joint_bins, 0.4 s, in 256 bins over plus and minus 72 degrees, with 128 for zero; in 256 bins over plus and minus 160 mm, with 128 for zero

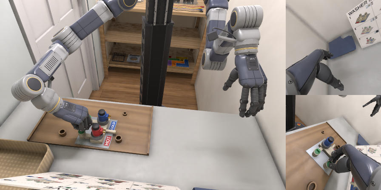R joints 63 63 -67 50 91 -97 -103, 470 -416 70, 0 0 -100, 6 100 0, 4, tips 15 38 125, 24 57 126, 7 57 125, -10 40 66, -22 39 59. L joints -14 51 -2 89 -7 -103 11, 582 80 256, 1 -1 -100, -100 2 -1, 96, tips 15 12 123, 21 -106 124, 4 -106 125, -13 -107 122, -28 -104 102. Torso joints 603. Base. Camera 965 -286 657, -73 15 -67, 17 99 4

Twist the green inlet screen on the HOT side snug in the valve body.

127 127 128 126 127 129 126 0 128 133 126 128 126 128 128 126 127 128 128 128 128 128 128 128 128 128 128 128 128 128 255 128 128 128 128 128 128 128 128 128 128 128 128 128 128 128 128 128 128 128
